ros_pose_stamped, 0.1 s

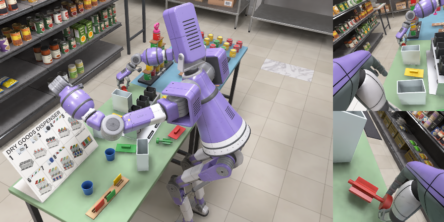R 655 -197 48, 0 0 -100, 71 71 0, 17, tips 15 22 124, 15 65 126, 6 44 68, -10 40 60. L 521 317 310, -24 -18 -95, -60 80 0, 55, tips 15 1 124, 15 -94 125, 6 -43 74, -10 -40 66. Base. Camera -374 1203 1248, 35 -69 -63, -89 -46 3
right_pose: {position: {x: 0.6546, y: -0.1966, z: 0.0482}, orientation: {x: -0.382, y: -0.924, z: 0.000, w: 0.001}}
right_gripper: {position: 0.0171}
right_thumb: {thumb_x: 0.0150, thumb_y: 0.0225, thumb_z: 0.1244}
right_index: {index_x: 0.0148, index_y: 0.0654, index_z: 0.1255}
right_middle: {middle_x: 0.0065, middle_y: 0.0437, middle_z: 0.0675}
right_ring: {ring_x: -0.0101, ring_y: 0.0403, ring_z: 0.0600}
left_pose: {position: {x: 0.5210, y: 0.3166, z: 0.3101}, orientation: {x: 0.315, y: -0.937, z: 0.050, w: 0.143}}
left_gripper: {position: 0.0547}
left_thumb: {thumb_x: 0.0150, thumb_y: 0.0009, thumb_z: 0.1244}
left_index: {index_x: 0.0147, index_y: -0.0944, index_z: 0.1253}
left_middle: {middle_x: 0.0065, middle_y: -0.0431, middle_z: 0.0740}
left_ring: {ring_x: -0.0103, ring_y: -0.0405, ring_z: 0.0661}
base: {forward: 0.0000, left: 0.0000, turn_left: 0.000}

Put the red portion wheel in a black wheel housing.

right_pose: {position: {x: 0.6547, y: -0.1964, z: 0.0942}, orientation: {x: -0.452, y: -0.892, z: -0.004, w: 0.004}}
right_gripper: {position: 0.0023}
right_thumb: {thumb_x: 0.0166, thumb_y: 0.0409, thumb_z: 0.1197}
right_index: {index_x: 0.0175, index_y: 0.0475, index_z: 0.1196}
right_middle: {middle_x: 0.0064, middle_y: 0.0437, middle_z: 0.0659}
right_ring: {ring_x: -0.0101, ring_y: 0.0412, ring_z: 0.0576}
left_pose: {position: {x: 0.5206, y: 0.3209, z: 0.3102}, orientation: {x: 0.315, y: -0.937, z: 0.049, w: 0.142}}
left_thumb: {thumb_x: 0.0151, thumb_y: 0.0008, thumb_z: 0.1244}
left_index: {index_x: 0.0146, index_y: -0.0943, index_z: 0.1253}
left_middle: {middle_x: 0.0065, middle_y: -0.0439, middle_z: 0.0733}
left_ring: {ring_x: -0.0103, ring_y: -0.0407, ring_z: 0.0653}
base: {forward: -0.0001, left: 0.0000, turn_left: 0.000}
